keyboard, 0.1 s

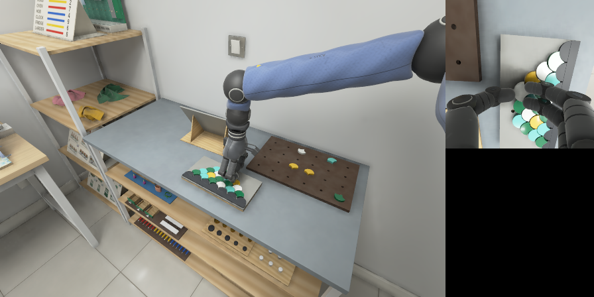R 43 590 582, -2 100 -1, -55 -2 -84, 14, tips 0 -20 159, 15 17 161, -15 17 160. Camera 630, 0 62 78, 100 0 0

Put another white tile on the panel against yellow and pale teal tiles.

> f2 x14
